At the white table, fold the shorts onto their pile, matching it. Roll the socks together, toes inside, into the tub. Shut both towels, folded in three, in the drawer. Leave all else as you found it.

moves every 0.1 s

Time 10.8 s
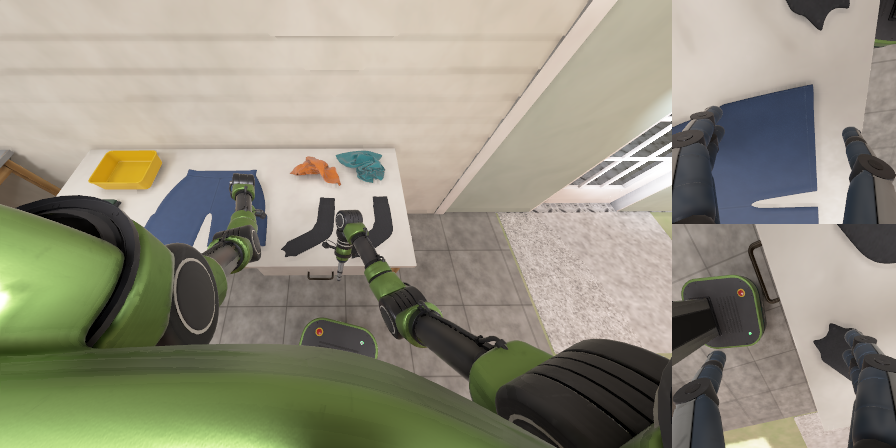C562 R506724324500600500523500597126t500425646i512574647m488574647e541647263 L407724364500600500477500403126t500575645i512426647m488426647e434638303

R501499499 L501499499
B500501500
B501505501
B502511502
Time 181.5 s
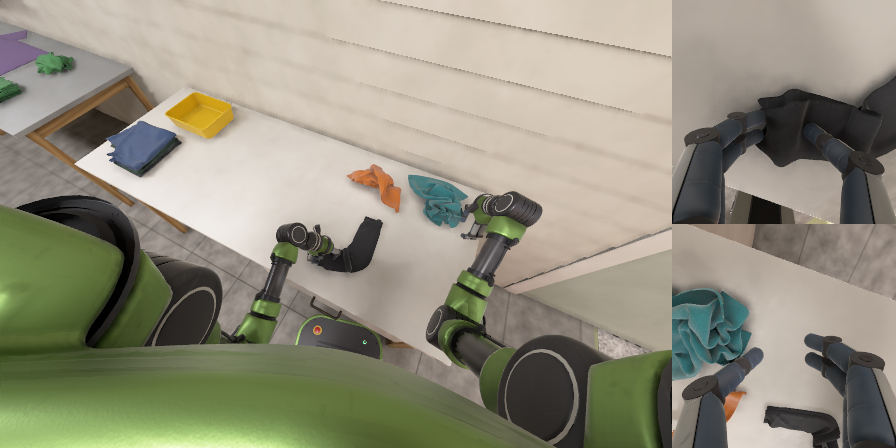C562 R614674337500600500492500400045t500468645i512531647m488531647e570651252 L488706321509600501599491507042t500530646i512471647m488471646e443653236

L504500499t500494500i500505500m500504501
L504501499t500494500i500505500m500504501
L504501499t500494500i500505500m500504501
L504501500t500494500i500505500m500505500
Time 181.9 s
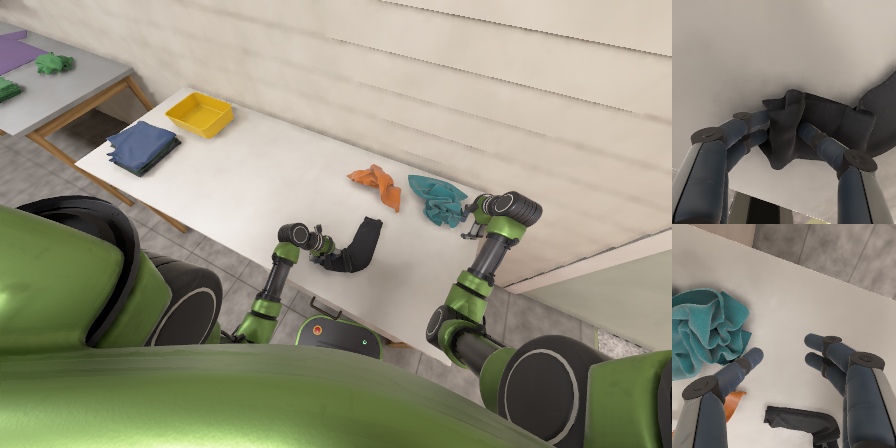C562 R614674337500600500492500400045t500468645i512531647m488531647e570651252 L490706321509600501599491507031t500524646i512477647m488475647e443653236

L504501500t500494500i500505500m500505500
L504501500t500494500i500505500m500505500
L503501499t500494500i500505500m500505500
L503500499t500494500i500505500m500504500
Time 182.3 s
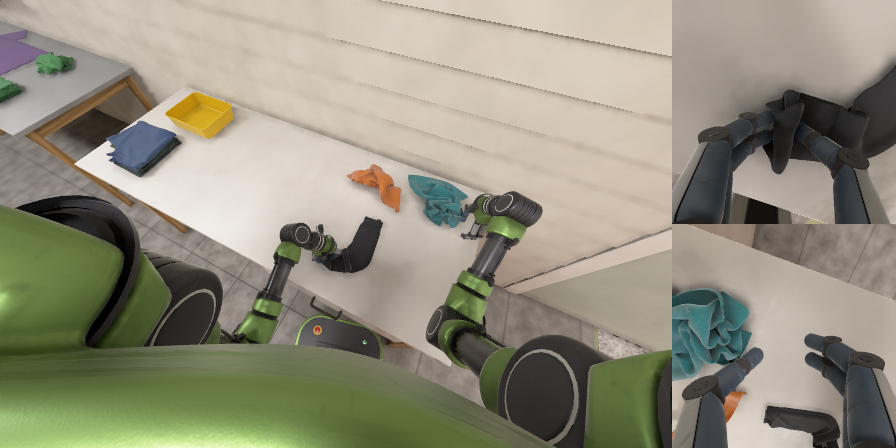C562 R613674337500600500492500400045t500468645i512531647m488531647e570651252 L491706321509600501599491507020t500518646i512482647m488480646e442653237

L503501499t500494500i500505500m500504500
L503501499t500494500i500505500m500505500
L503501499t500494500i500506500
L503501499t500494499i500506499m500505500
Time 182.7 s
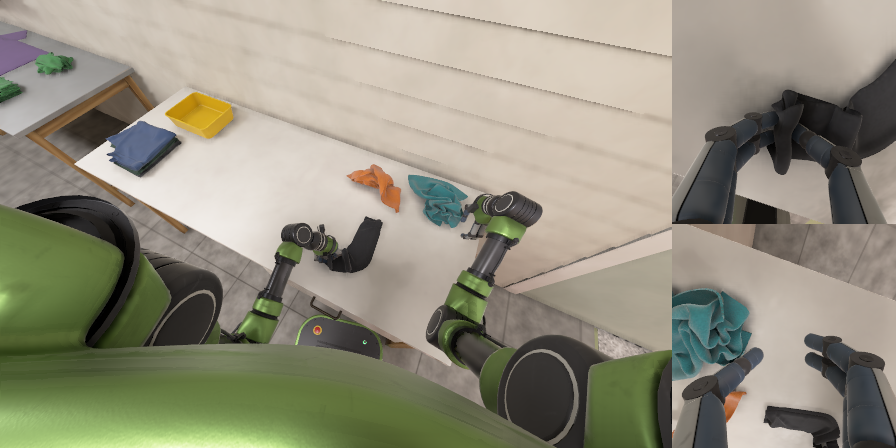C562 R613674337500600500492500400045t500468645i512531647m488531647e570651252 L492706321509600501599490507008t500511646i512487647m488486647e442653237

L503502499t500493499i500506499m500505500
L502502499t500499499i500507499m500505500
Li500502499m500506499
Lm500507499
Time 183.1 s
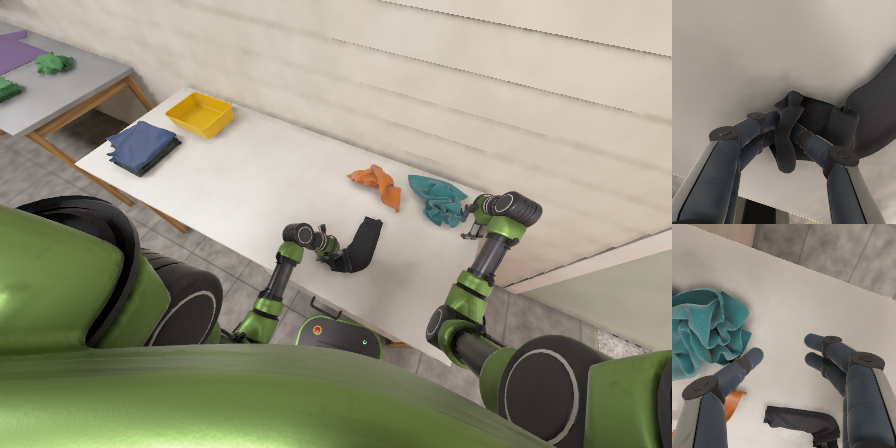C562 R614674337500600500492500400045t500468645i512531647m488531647e570651252 L493706321509600501599491507005t500510646i512488648m488488647e442653238

L500501499
Lt500499500m500506500
Lm500507499
Lm500507499
Lt500495498i500504499m500504498
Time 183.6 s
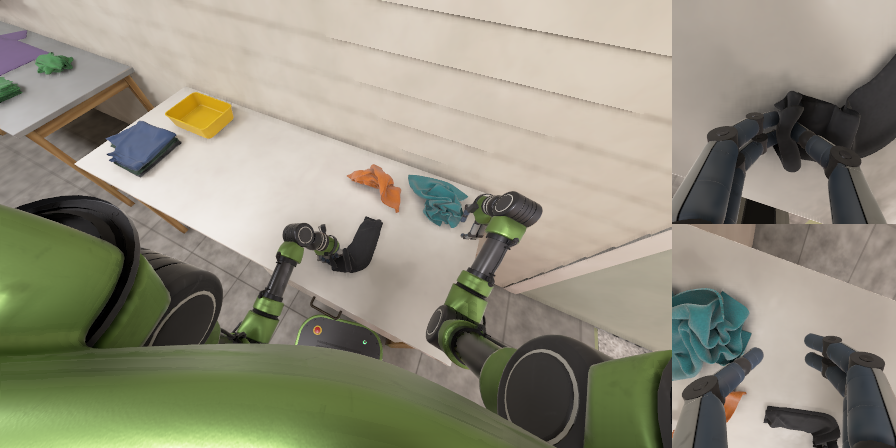C562 R614674337500600500492500400045t500468645i512531647m488531647e570651252 L493706321509600501599491507004t500511646i512488647m488492647e442653238

Lt500491496i500507497m500507496
Lt500487494i500510496m500510495
Li500510496
hold
L499501499
L498500499
L497497499
L494494498
L489491497500500499500
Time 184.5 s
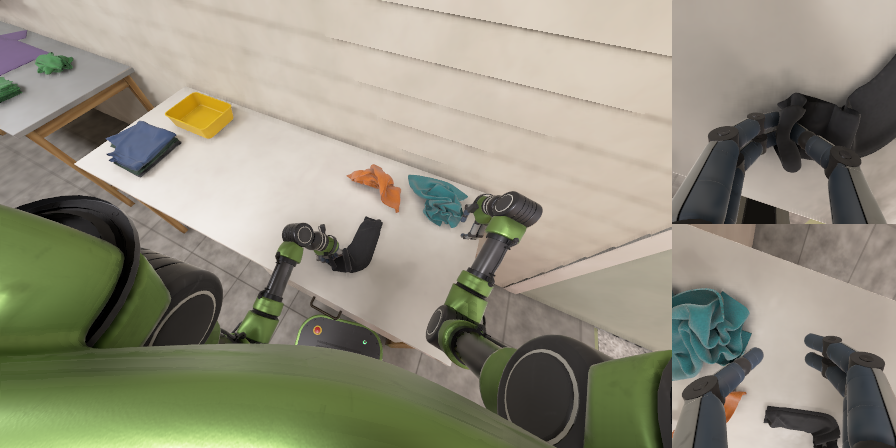C562 R613674337500600500492500400045t500468645i512531647m488531647e570651252 L493705321509600501599491507003t500511645i512489647m488492647e442653237

L485491496
L482493495500500500500
L481496495500500502500
L481497495
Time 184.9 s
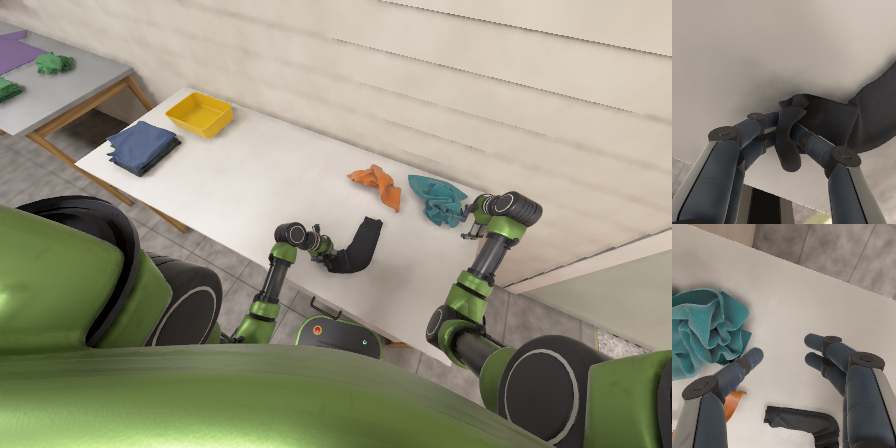C562 R613674337500600500492500400045t500468645i512531647m488531647e570651252 L487703320510600501599490507003t500511645i512489646m488492647e443653234

L481498495500500503500
L480498494
L480498494500500502500
L480499494499500502500
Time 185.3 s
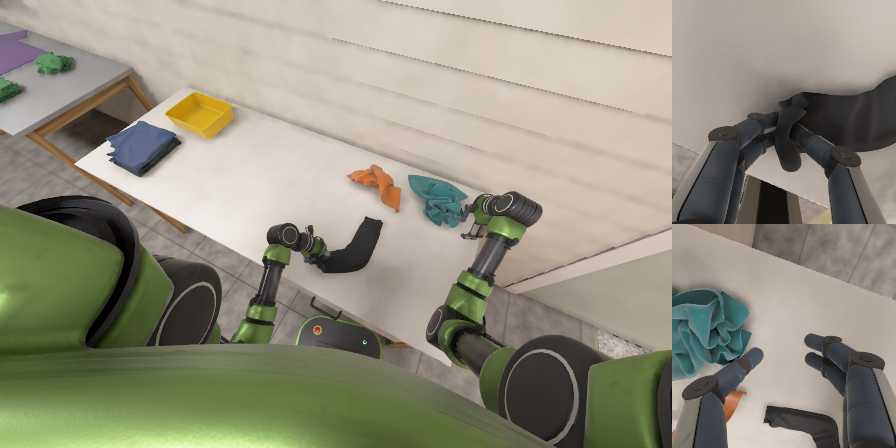C562 R613674337500600500492500400045t500468645i512531647m488531647e570651252 L481702318507600501599493507003t500510645i512489646m488492647e444652231

L482499495
L485500495500500502500
L490500497
hold
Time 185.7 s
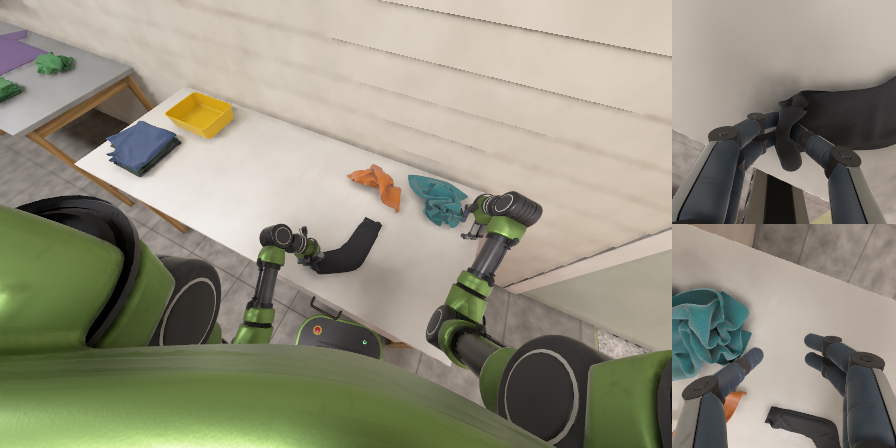C562 R614674337500600500492500400045t500468645i512531647m488531647e570651252 L476702317505600500600495507003t500510645i512489646m488492647e445652229

L498499499
hold
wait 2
L500497499500500503500
L501494499499500506500
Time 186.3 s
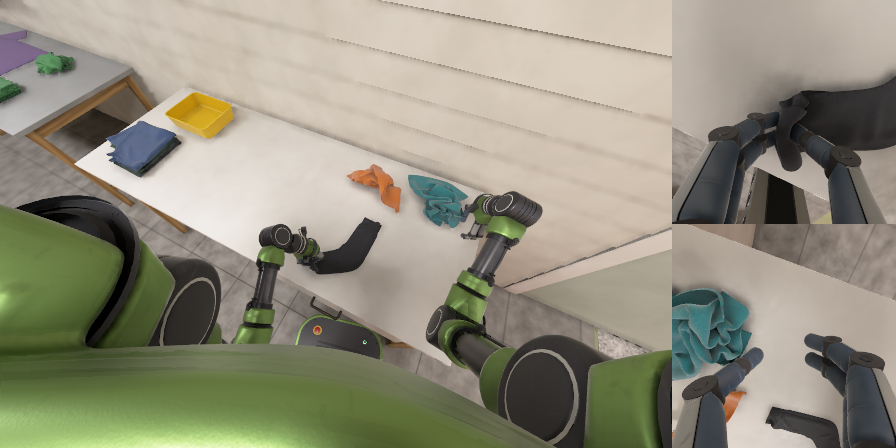C562 R614674337500600500492500400045t500468645i512531647m488531647e570651252 L475702316504600500600496507003t500510645i512489646m488492647e445652229

L503490500499500510500
L505489500499500514500
L506490500499500517500
L507492499498500518500
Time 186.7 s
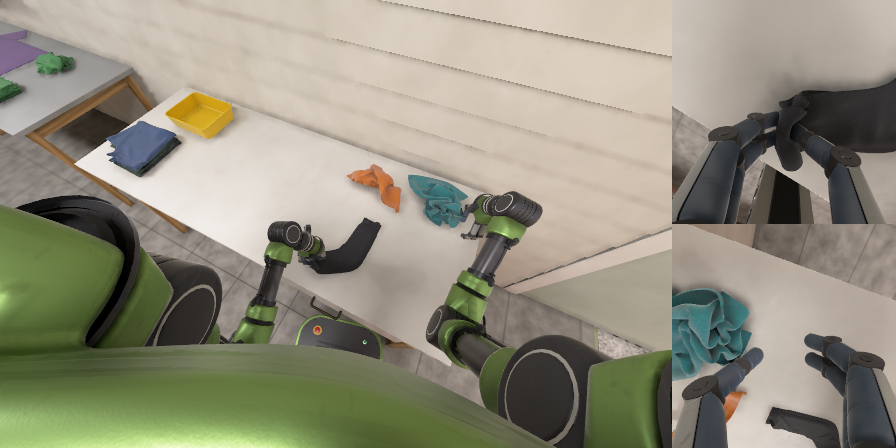C562 R614674337500600500492500400045t500468645i512531647m488531647e570651252 L476699317490599499599510507003t500510645i512489647m488492647e442653233

L509494500498500518500
L510496500498500518500
L512497500499500518500
L513497500499500518500
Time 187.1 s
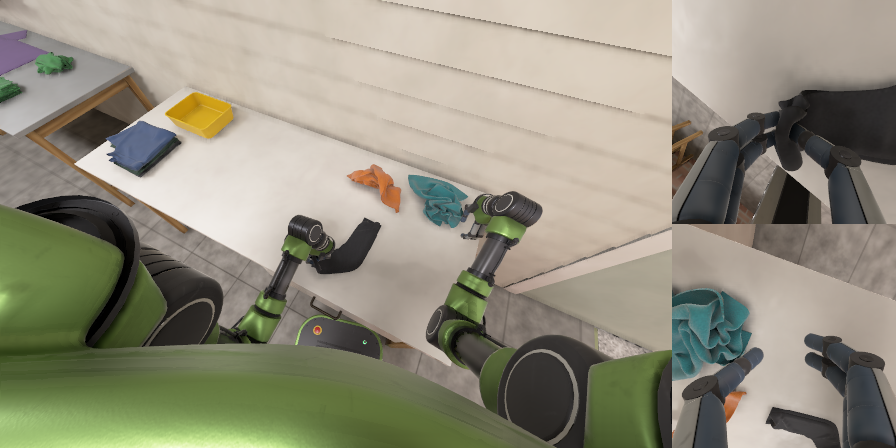C562 R614674337500600500492500400045t500468645i512531647m488531647e570651252 L479697317469595497595531507002t500510645i512489647m488492647e442654241

L513498500499500518500
L513499501499500518500
L513502501499500518500
L514503500498500518500
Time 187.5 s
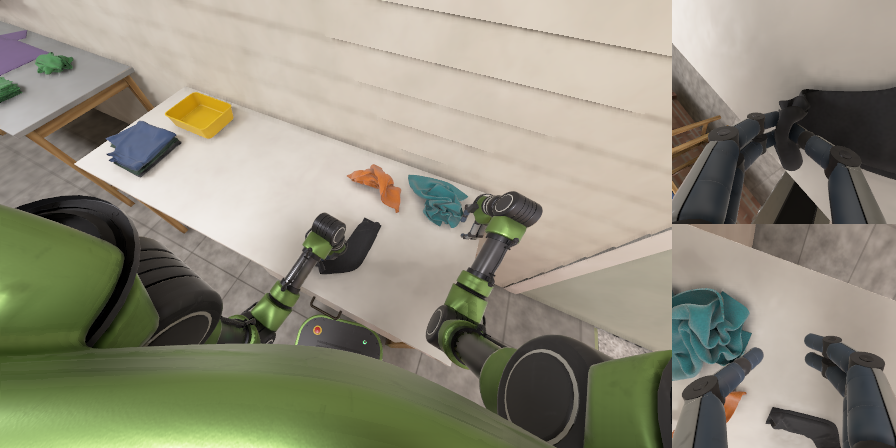C562 R613674337500600500492500400045t500468645i512531647m488531647e570651252 L483697317450586496586551506002t500510645i512489647m488492647e445655250

L514505500498500518500
L514506500499500518500
L512506500499500515500
L510505500499500512500
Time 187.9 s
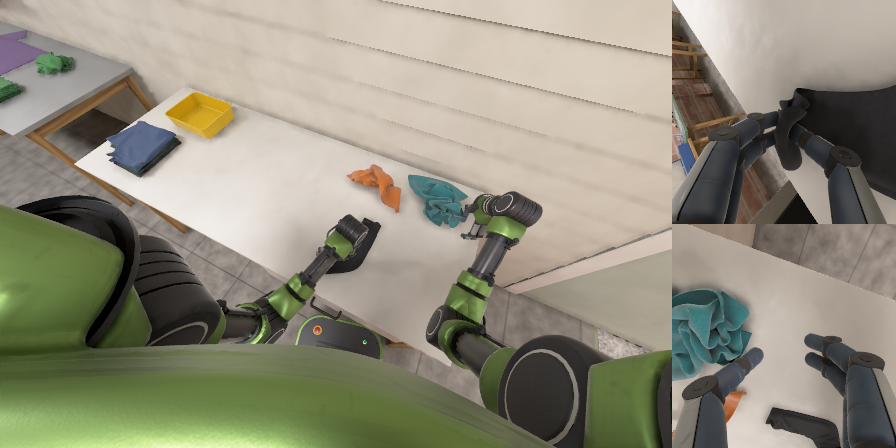C562 R613674337500600500492500400045t500468645i512531647m488531647e570651251 L487699317433574495574568505002t500509645i512489647m488491648e452655257

hold
hold
hold
hold
hold
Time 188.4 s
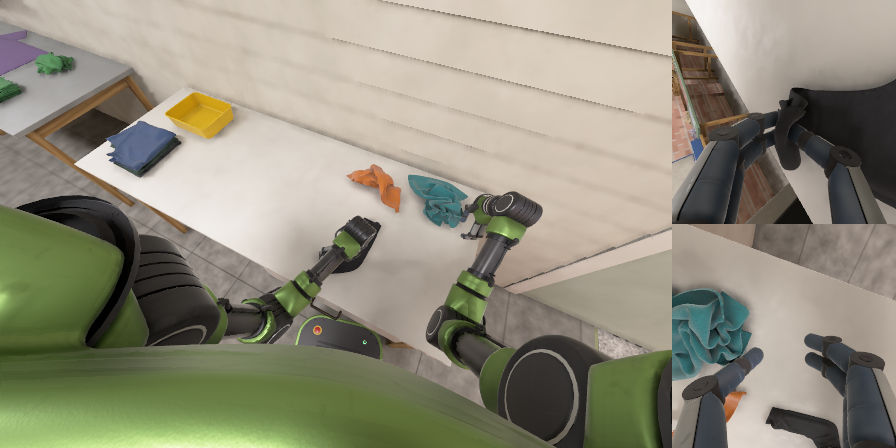C562 R613674337500600500492500400045t500468645i512531647m488531647e570651251 L489699317429570494570572505002t500509645i512489647m488491648e454654260

hold
L500499499501500498500t500492497i500507497m500508496
L501498499501500497500t500504499i500496499m500496498
L501498499501500495500t500518501i500484500m500483499
L501498500501500494500t500522501i500481500m500479499
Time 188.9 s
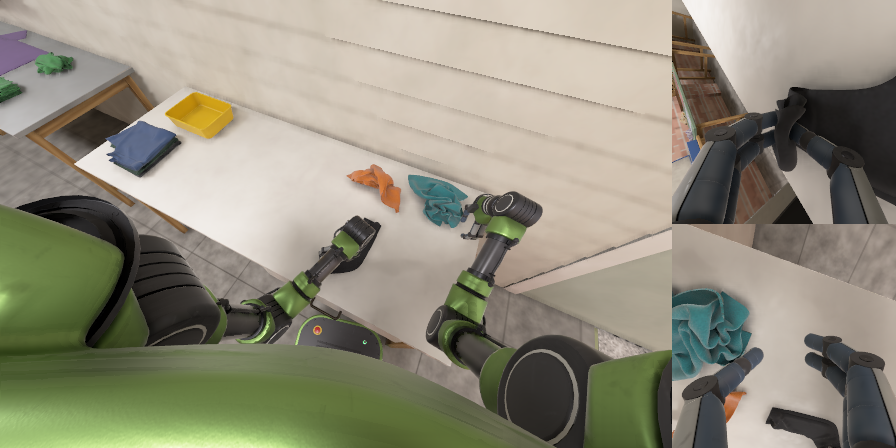C562 R613674337500600500492500400045t500468645i512531647m488531647e570651251 L489699317431572495572570505011t500514645i512485646m488487646e454654259

L501498500501500494500t500520501i500483500m500481500
L501498500501500493500t500510500i500491500m500490500
L502498499501500490500t500503500
L503499499501500485500
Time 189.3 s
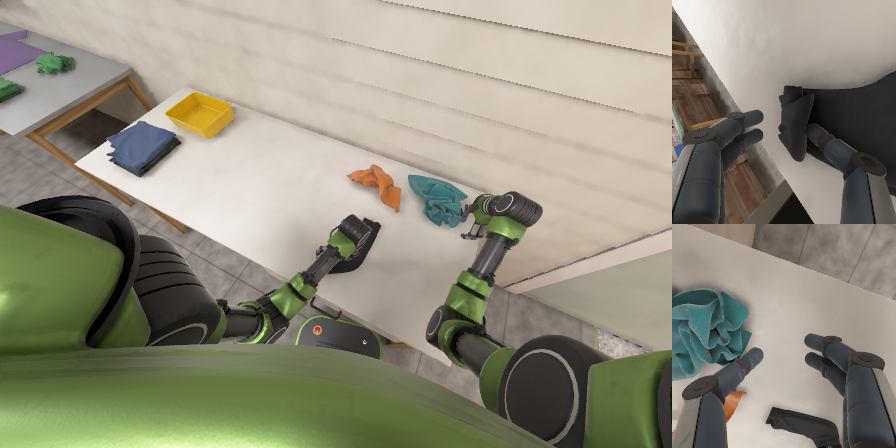C562 R613674337500600500492500400045t500468645i512531647m488531647e570651251 L490699317437577496577563506046t500533646i512469647m488470646e452655257

L504500499501500482500
L505500500502500480500
L505500500502500480500
L505500500502499480500
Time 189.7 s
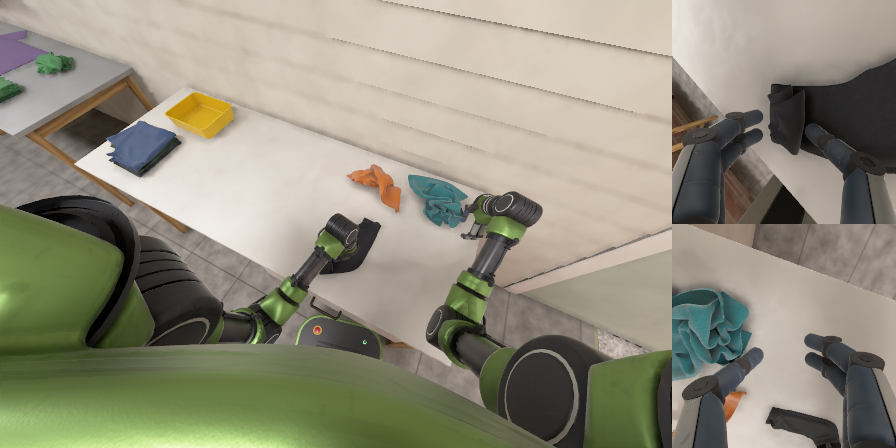C562 R613674337500600500492500400045t500468645i512531647m488531647e570651251 L492699318455589497589545507046t500532646i512469647m488469646e447655252

L504500500501500480500
L504501499501500480500
L505500500502500480500
L505501499502500480500
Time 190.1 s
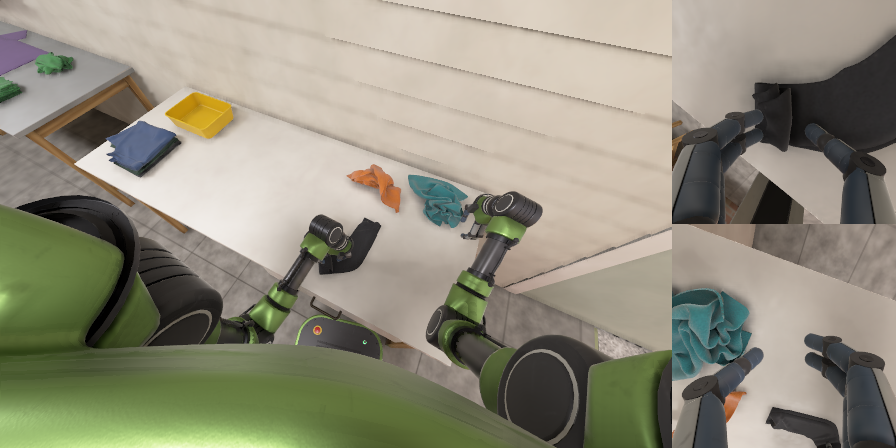C562 R613674337500600500492500400045t500468645i512531647m488531647e570651251 L494700318474596498596526507046t500532646i512469647m488469646e443655246

L505500500502500480500
L504500499502500481500
L503494499501500484500
L502487500501500488500
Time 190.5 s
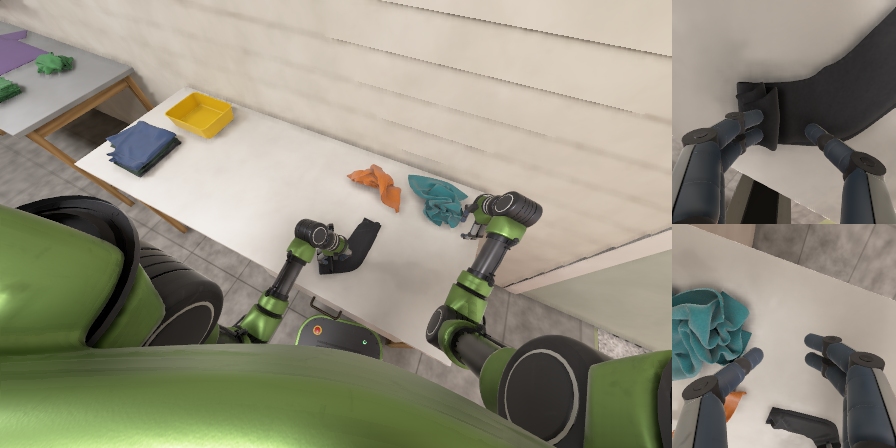C562 R613674337500600500492500400045t500468645i512531647m488531647e570651252 L497700318498600500600502508046t500532646i512469647m488469646e441654240

L501481500501500491500
L499480499501500493500
L494484498500500494500
L487490498500500496500
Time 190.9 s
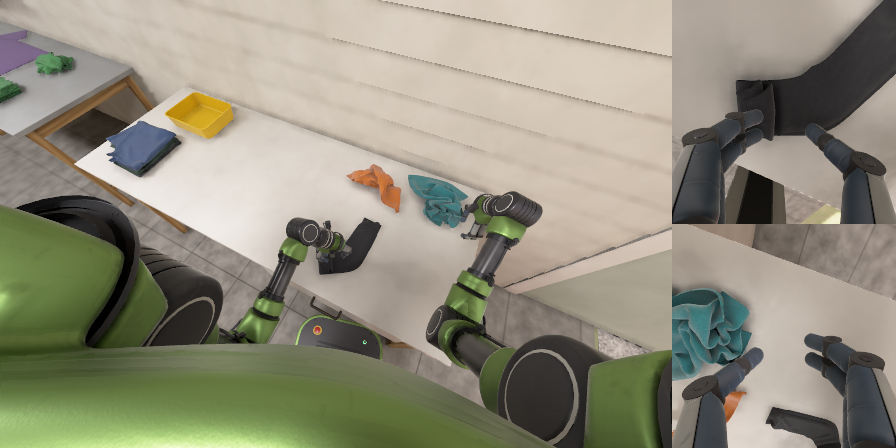C562 R613674337500600500492500400045t500468645i512531647m488531647e570651252 L497694318507600501599493508046t500532646i512469647m488469646e441653238

L483495498500500496500
L481496498500500497500
L481496498501500497500
L482496498501500497500
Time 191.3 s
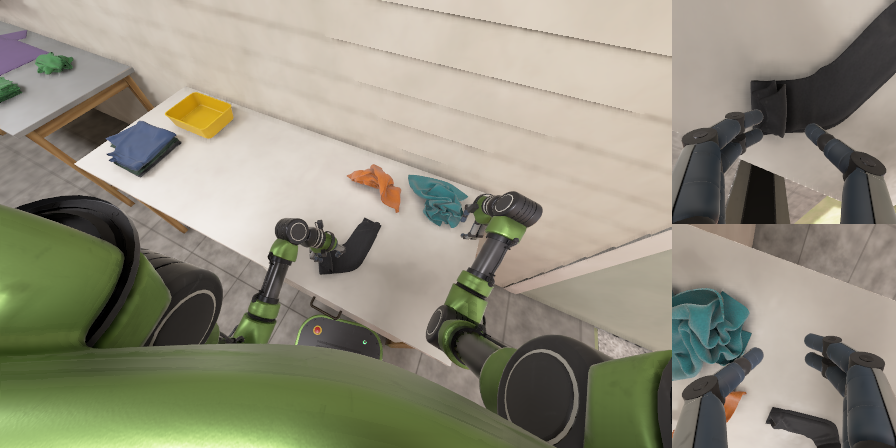C562 R614674337500600500492500400045t500468645i512531647m488531647e570651252 L491692318512599501599488508046t500532646i512469647m488469646e442653234

L487498498
hold
hold
hold
L497502499
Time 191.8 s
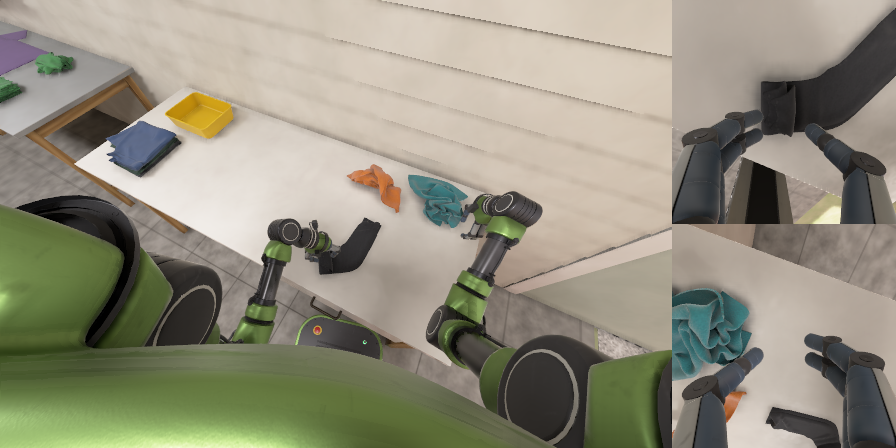C562 R613674337500600500492500400045t500468645i512531647m488531647e570651252 L488691317514599501599486508046t500532646i512469647m488469646e442652232

L495505499
L492510499499500501500
L491514499499500502500
L492517499
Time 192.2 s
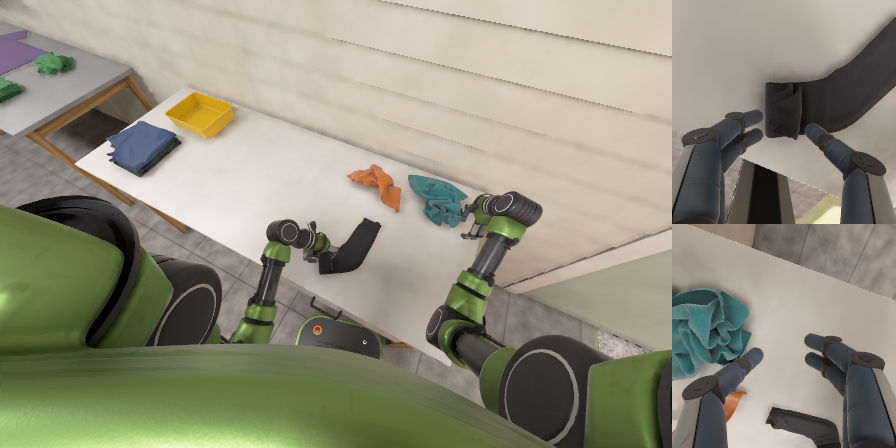C562 R614674337500600500492500400045t500468645i512531647m488531647e570651252 L486694317513599501599487508046t500532646i512469647m488469646e443652232

L495518499
L498519499500500501500
L500519499
L501517499
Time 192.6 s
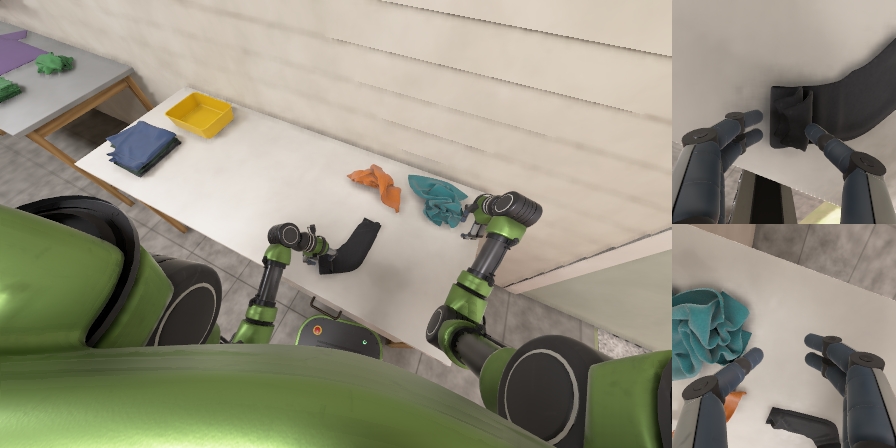C562 R613674337500600500492500400045t500468645i512531647m488531647e570651252 L485701317512599500599488508046t500532646i512469647m488469646e443652232

L501513499
L501508499
hold
hold
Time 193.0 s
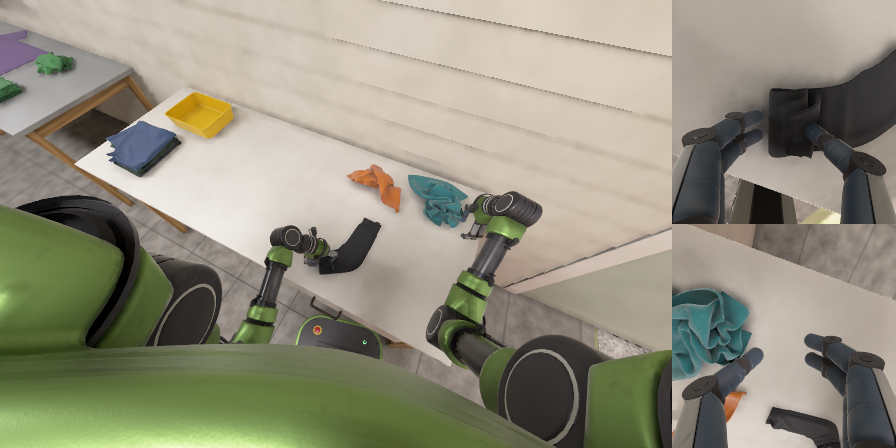C562 R613674337500600500492500400045t500468645i512531647m488531647e570651252 L486704317512599500599488508046t500532646i512469647m488469646e443652231

hold
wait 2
L500501499
hold
L500502499
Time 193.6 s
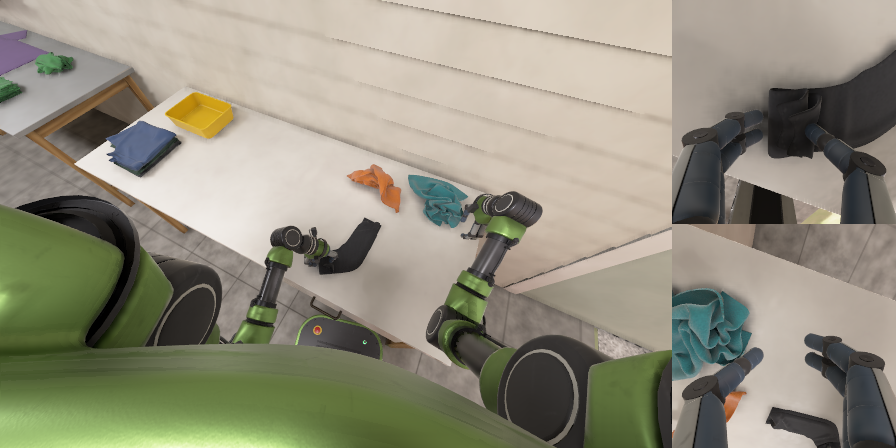C562 R613674337500600500492500400045t500468645i512531647m488531647e570651252 L486705317512599500599488508046t500532646i512469647m488469646e443652231

L499502500
L499502500
L500502500
L500502499
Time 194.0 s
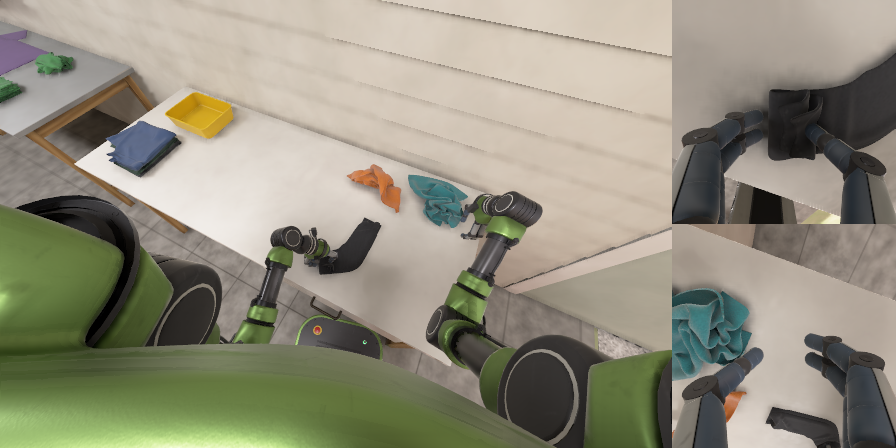C562 R613674337500600500492500400045t500468645i512531647m488531647e570651252 L486705317512599500599488508046t500532646i512469647m488469646e443652231

hold
hold
hold
L500500499t500495500i500505500m500505500
L501500499
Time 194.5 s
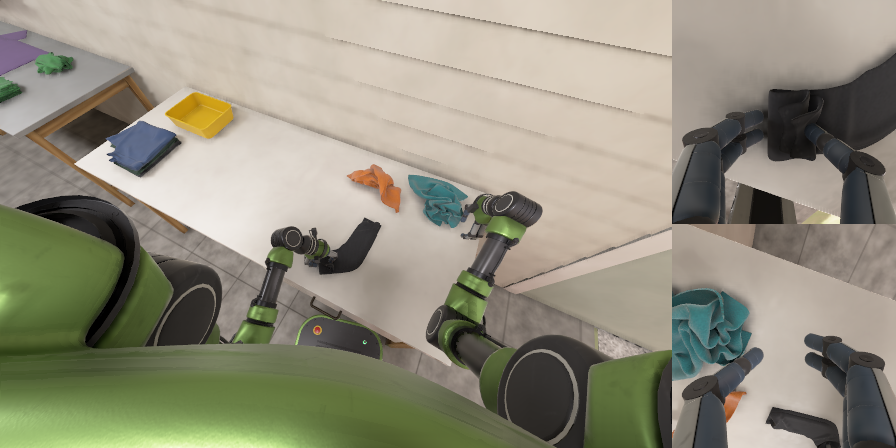C562 R613674337500600500492500400045t500468645i512531647m488531647e570651252 L486706317512599500599488508045t500532646i512470647m488470647e443652231

Lt500495500i500505500m500505500
L502500500t500495500i500505500m500505500
Lt500495500i500505500m500505500
L502500500t500495500i500505500m500505500
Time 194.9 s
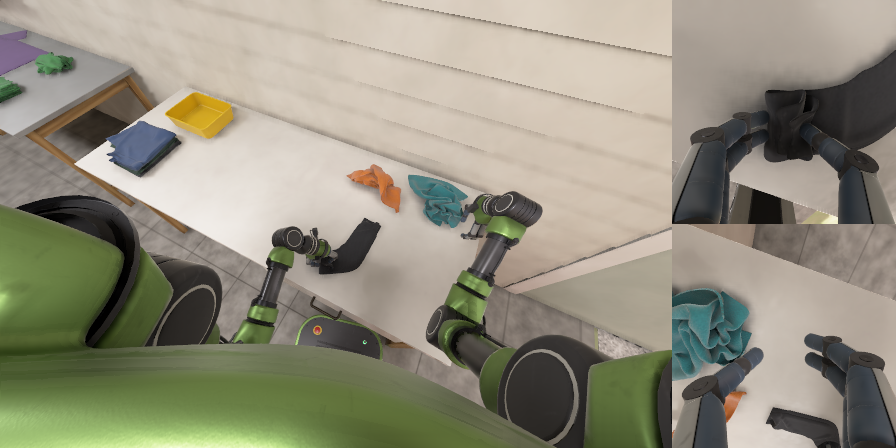C562 R613674337500600500492500400045t500468645i512531647m488531647e570651252 L487706317512599500599488508031t500525646i512477647m488477647e442652232

Lt500494500i500505500m500505500
L502500499t500494500i500505500m500505500
Lt500494500i500505500m500505500
L502500499t500494500i500505500m500505500
